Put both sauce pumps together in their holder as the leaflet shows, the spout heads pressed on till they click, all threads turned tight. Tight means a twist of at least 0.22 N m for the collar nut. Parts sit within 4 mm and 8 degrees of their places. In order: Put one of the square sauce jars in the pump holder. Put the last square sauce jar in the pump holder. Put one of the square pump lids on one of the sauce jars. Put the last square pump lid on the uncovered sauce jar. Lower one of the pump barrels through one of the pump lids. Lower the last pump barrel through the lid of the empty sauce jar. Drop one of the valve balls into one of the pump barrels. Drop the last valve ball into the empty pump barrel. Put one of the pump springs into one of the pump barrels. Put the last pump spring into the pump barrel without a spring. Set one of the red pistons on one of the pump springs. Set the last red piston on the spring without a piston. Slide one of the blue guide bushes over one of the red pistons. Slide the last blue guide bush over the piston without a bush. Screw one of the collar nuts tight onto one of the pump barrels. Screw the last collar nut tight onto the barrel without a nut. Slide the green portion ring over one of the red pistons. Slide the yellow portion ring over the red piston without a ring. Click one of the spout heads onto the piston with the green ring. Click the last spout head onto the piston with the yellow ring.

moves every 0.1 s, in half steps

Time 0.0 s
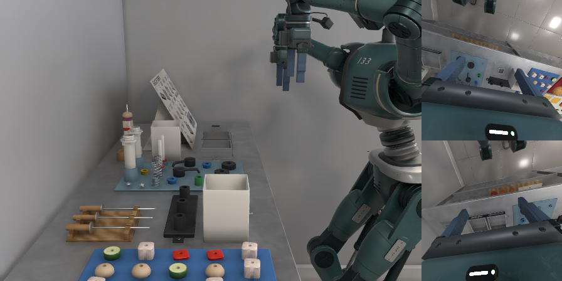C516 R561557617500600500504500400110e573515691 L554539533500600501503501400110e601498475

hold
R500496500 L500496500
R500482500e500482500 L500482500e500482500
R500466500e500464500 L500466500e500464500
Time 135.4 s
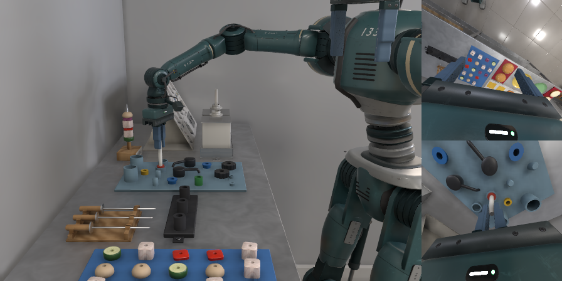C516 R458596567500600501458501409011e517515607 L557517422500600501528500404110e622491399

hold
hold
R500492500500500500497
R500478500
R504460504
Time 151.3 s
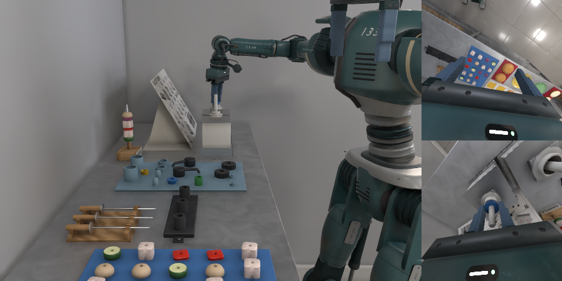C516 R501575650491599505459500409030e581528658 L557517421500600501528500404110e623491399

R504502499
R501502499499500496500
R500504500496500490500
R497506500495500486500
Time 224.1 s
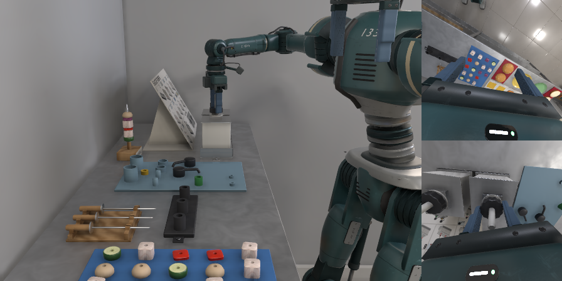C516 R502578618500600500530500405045e568519656 L557517421500600501528500404110e623491399

R500500500500546500500
R500500500500588500500
R500500500500610500500
R500500500500614500500
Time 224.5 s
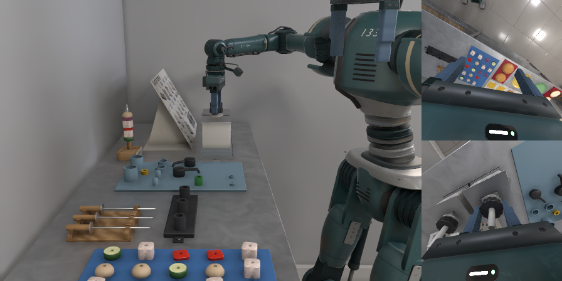C516 R502578618501600500479500402045e568519656 L557517421500600501528500404110e623491399

R500500500500616500500
R500500500501616501500
R500500500501616501500
R500500500501616501500
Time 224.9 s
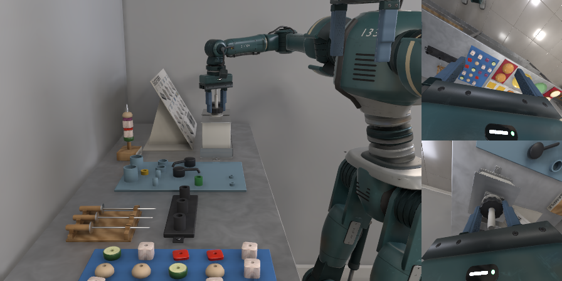C516 R502578618501600500409500458045e568519656 L557517421500600501528500404110e623491399

R500502500500614500500
R500502500500614500500
R500502500501616501500
R500502500501616501500
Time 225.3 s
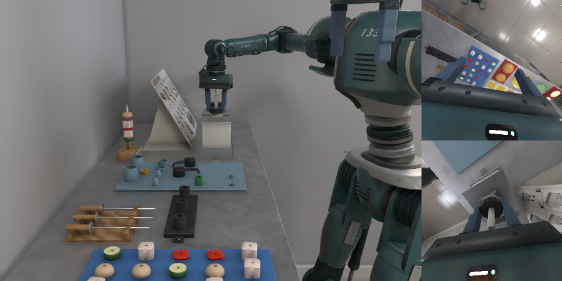C516 R502578618500600499407501538045e568519656 L557517421500600501528500404110e623491399

R500502500501616501500
R500502500500614500500
R500502500501614499500
R500502500501616499500e500508500 Le499500499
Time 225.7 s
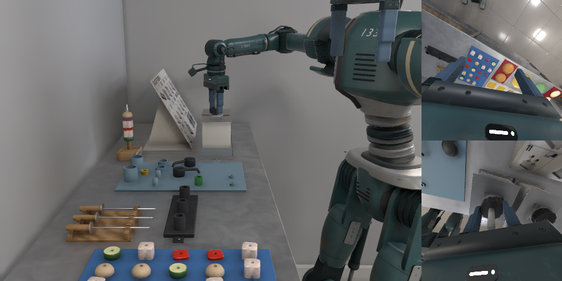C516 R502579618500600499455501589045e568519656 L557517421500600501528500404110e623491399

R500502500501616499500
R500502500500618500500
R500502500500618500500
R500502500501616501500
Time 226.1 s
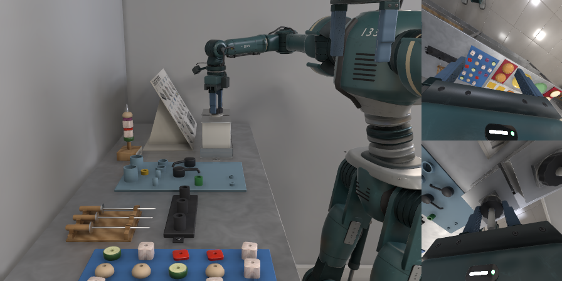C516 R502578618500600499544501590045e568519656 L557517421500600501528500404110e622491399

R500502500501616499500
R500502500501614499500
R500502500500614500500
R500502500500616500500
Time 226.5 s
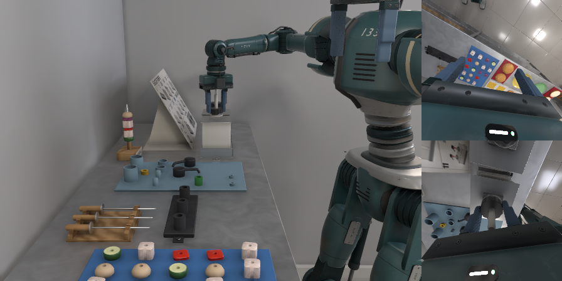C516 R502579618500600500596500529045e568519656 L557517421500600501528500404110e622491399

R500502500500616500500
R500502500501614499500
R500502500500614500500
R500502500500608500500
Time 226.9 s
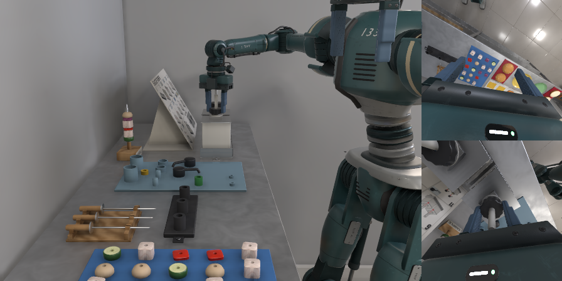C516 R502579618500600500586500450045e568519656 L557517421500600501528500404110e622491399

R500500500500570500500
R500500500499528499500
hold
hold
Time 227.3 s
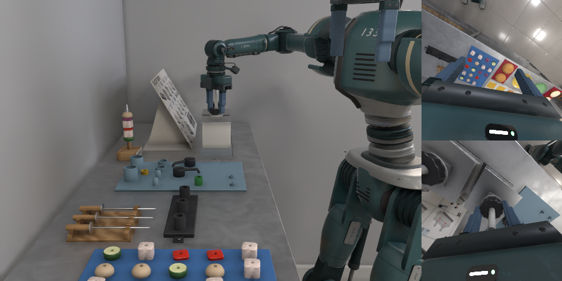C516 R502579618500600499574499432045e568519656 L557517421500600501528500404110e622491399

R500500500500500500511
hold
hold
hold
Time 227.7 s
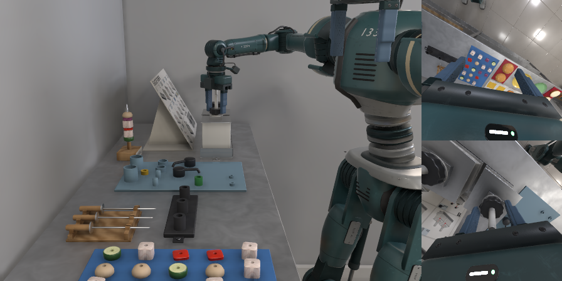C516 R502579618500600499574499432056e568519656 L557517421500600501528500404110e622491399

R500500500500492500500
R500500500500454500500
R500500500500412500500
R500500500500390500500
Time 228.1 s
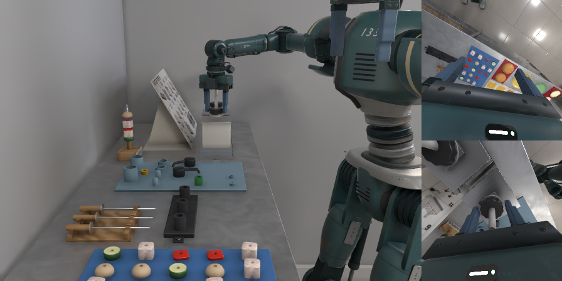C516 R502579618500600499591499458056e568519656 L557517421500600501528500404110e622491399

R500500500500386500500
R500500500500386500500
R500500500500386500500
R500502500499384499500
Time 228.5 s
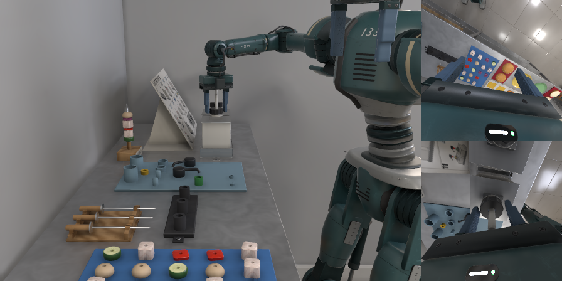C516 R502579618500600500588500547056e568519656 L557517421500600501528500404110e622491399

R500500500499384499500
R500500500500386500500
R500500500500386500500
R500500500500384500500
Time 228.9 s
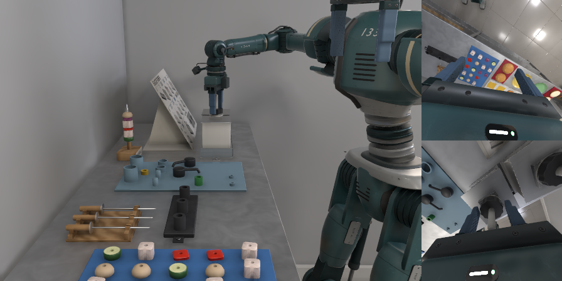C516 R502579618501600500526500597056e568519656 L557517421500600501528500404110e622491399

R500500500500386500500
R500500500500386500500
R500500500499386499500
R500500500499384499500
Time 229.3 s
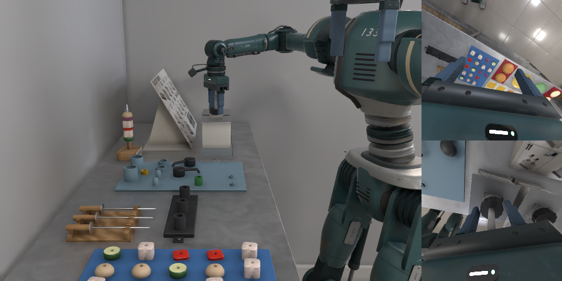C516 R502579618501600500456501590056e568518656 L557517421500600501528500404110e622491399

R500500500499384499500
R500500500500384500500
R500500500500386500500
R500500500500386500500
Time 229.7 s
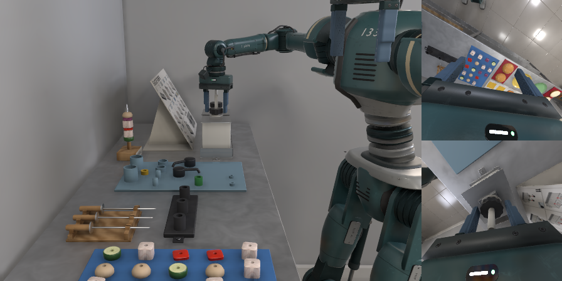C516 R502579618500600500404501528056e568518656 L557517421500600501528500404110e622491399

R500500500499386499500
R500500500499384499500e501506501
R500500500499384499500
R500500500500386500500
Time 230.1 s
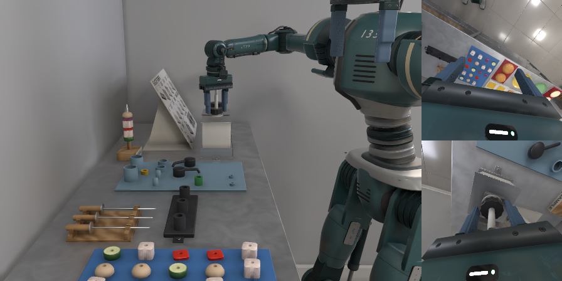C516 R502579618501600499420500440056e568519656 L557517421500600501528501404110e622492399

R500500500500386500500
R500500500499386499500
R500500500499384499500
R500500500500384500500
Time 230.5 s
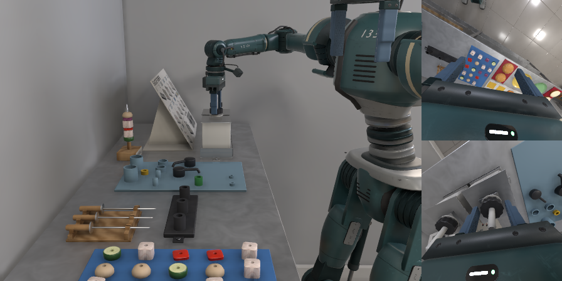C516 R502579618501600499489499401056e568519656 L557517421500600501528500404110e622492399

R500500500500392500500
R500500500500432500500
R500500500500474500500
R500500500500496500500
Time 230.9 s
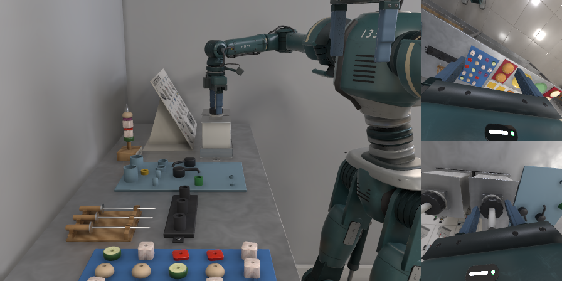C516 R502579618500600499530499405056e568519656 L557517421500600501528500404110e622492399

hold
R500500500500500500485
hold
hold
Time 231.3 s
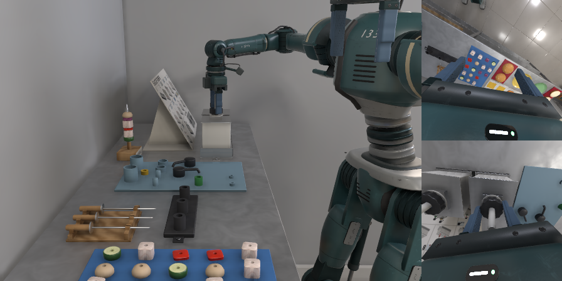C516 R502579618500600499530499405045e568519656 L557517421500600501528500404110e622492399

hold
R500500500500508500500
R500500500500546500500
R500500500500586500500
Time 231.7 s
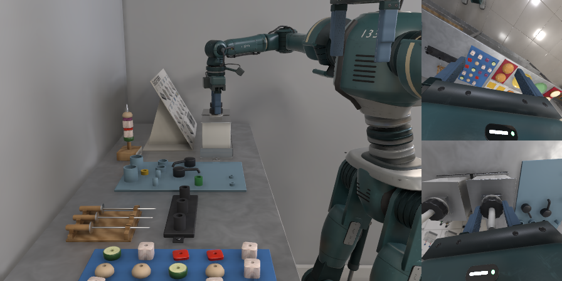C516 R502579618500600499509499400045e568519656 L557517421500600501528500404110e622492399

R500500500500608500500
R500500500500612500500
R500500500500614500500
R500500500500614500500
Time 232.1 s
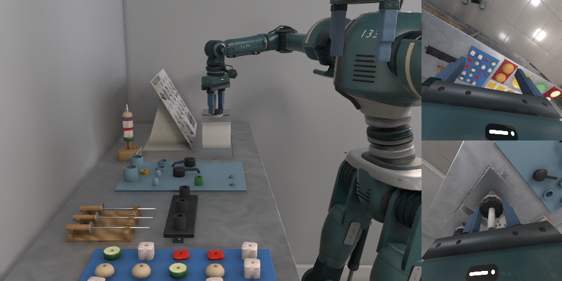C516 R502579618501600499435500424045e568518656 L557517421500600501528500404110e622492399

R500500500501614501500
R500500500501614501500
R500500500500612500500
R500502500500612500500
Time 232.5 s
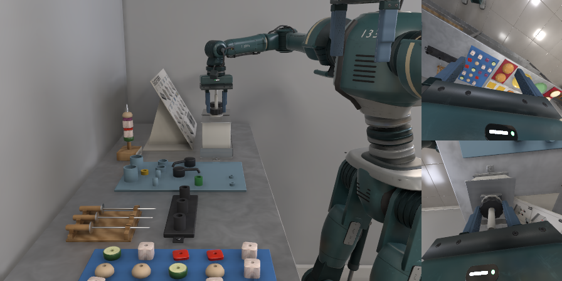C516 R502579618501600499400501495045e568518656 L557517421500600501528500404110e622492399

R500500500500614500500
R500500500501614501500
R500500500501614501500
R500500500500614500500
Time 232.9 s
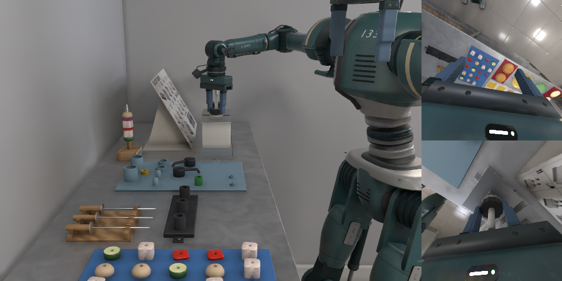C516 R502579618500600499428501569045e568518656 L557517421500600501528500404110e622492399

R500502500500614500500
R500502500501614499500
R500500500501612499500
R500500500500612500500
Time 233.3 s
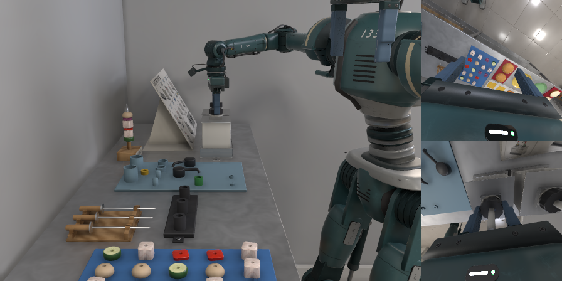C516 R502580618501600499500501600045e568518656 L557517421500600501528500404110e622492399

R500502500501614501500
R500502500501614501500
R500500500501614499500
R500500500500614500500
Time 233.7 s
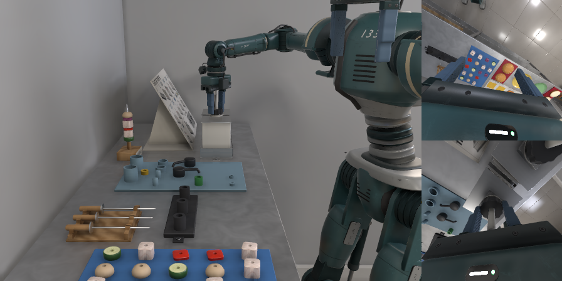C516 R502580618501600499573500568045e568518656 L557517421500600501528500404110e622492399

R500500500500614500500
R500500500500610500500e500506503
R500500500500588500500
R500500500500562500500
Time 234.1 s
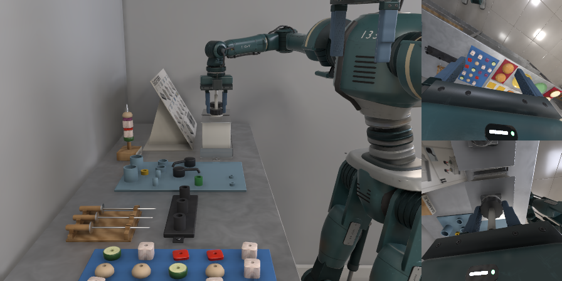C516 R502580618500600499599500511045e568518656 L557517421500600501528500404110e622492399

R500500500500540500500
R500500500500528500500
R500500500500522500500
R500500500500522500500
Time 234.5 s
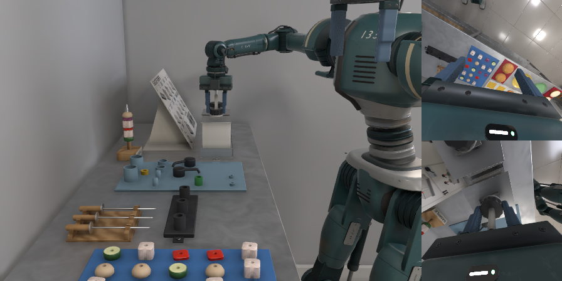C516 R502580618500600499599500485045e568518656 L557517421500600501528500404110e622492399

R500500500500522500500
R500500500500522500500
R500500500500522500500
R500500500500522500500
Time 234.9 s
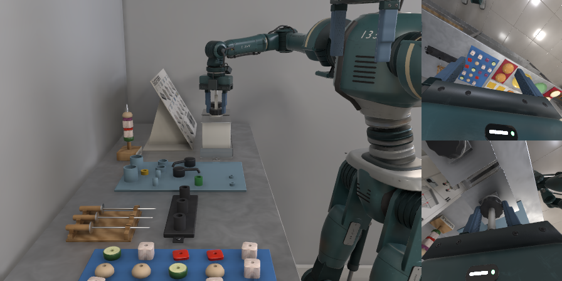C516 R502580618500600499595500470045e568518656 L557517421500600501528500404110e622492399

R500500500500522500500
R500500500500522500500
R500500500500522500500
R500500500500492500500
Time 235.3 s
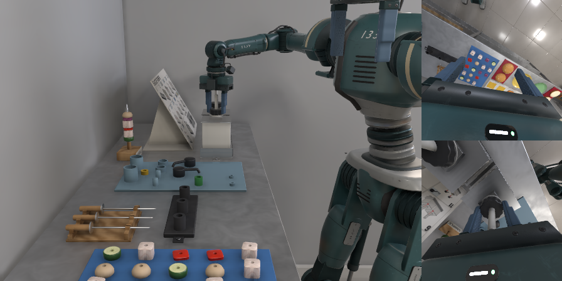C516 R502580618500600499591500458045e568518656 L557517422500600501528500404110e622492399

hold
hold
hold
hold
R499500499500510500500
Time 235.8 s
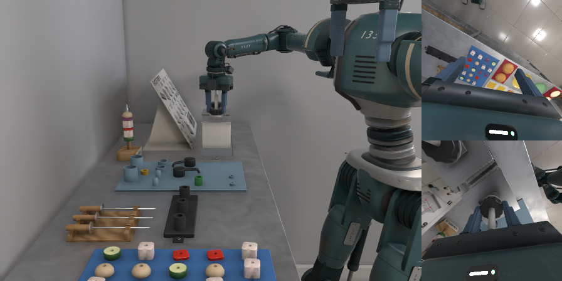C516 R502580618500600499593500463045e568518656 L557517421500600501528500404110e622492399

R499500499500518500500
R500500500500514500500
hold
hold
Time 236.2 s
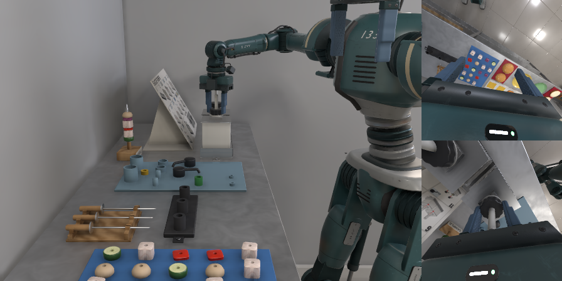C516 R502580618500600499590500457045e568518656 L557517422500600501528500404110e622492399

R499500499500510500500
R499500499500514500500
R499500499500512500500
hold
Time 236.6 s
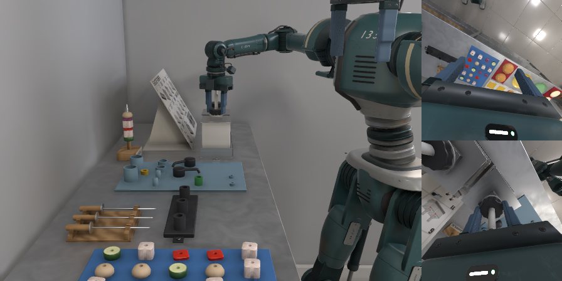C516 R502580618500600500588500452045e568518656 L557517422500600501528500404110e622492399

hold
R500500497499504501516
hold
R500500500500502500500
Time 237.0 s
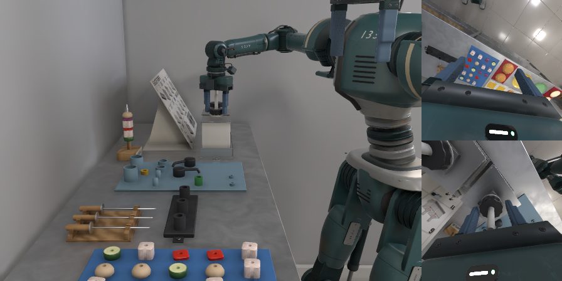C516 R502580618500600499587500451058e568518656 L557517421500600501528500404110e622492399

hold
R500498503
R500484500
R500466500
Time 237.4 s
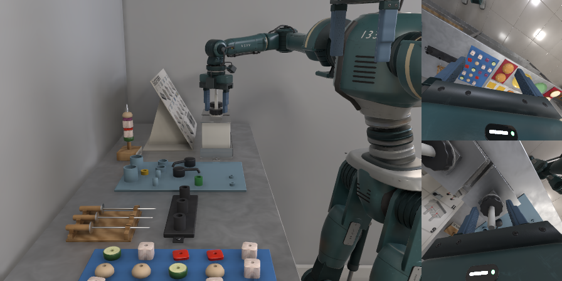C516 R502578618500600499587500451061e568518656 L557517422500600501528500404110e622492399

R500450500
R500440500
R500436500
R500440497
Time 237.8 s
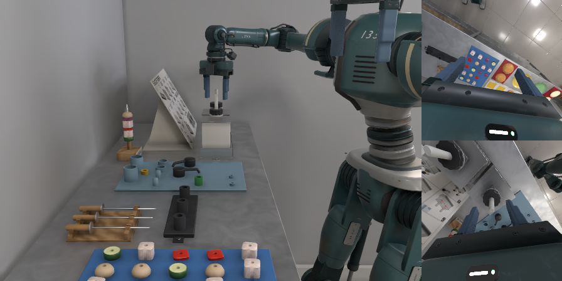C516 R502565618500600499587500451061e568518656 L557517421500600501528500404110e622492399

R496458484499496499500
R494480467499492499500
R490506442500486500500
R486524423500480500500
